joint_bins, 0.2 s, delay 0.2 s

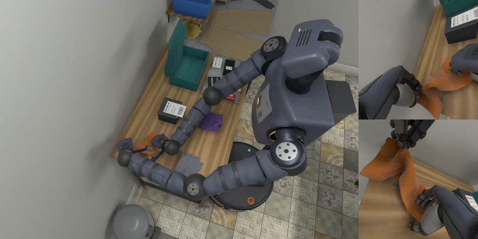R joints 48 -15 -74 46 6 -88 105, 560 70 15, 0 0 -100, 74 -67 0, 42, tips 15 18 125, 21 75 125, 4 75 125, -12 76 121, -27 78 109. L joints 63 20 -64 45 90 -57 -53, 680 129 109, 0 0 -100, -45 89 0, 0, tips 16 -48 121, 18 -59 126, 4 -52 123, -12 -50 122, -27 -53 109. Torso joints 808. Base. Camera 386 500 1217, 6 -46 -89, -99 -11 -1

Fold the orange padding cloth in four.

128 128 128 128 128 128 128 90 128 131 128 128 125 128 128 124 128 128 124 127 128 124 128 128 128 128 128 128 128 128 0 128 128 128 128 128 128 128 128 128 128 128 128 128 128 128 128 128 128 128
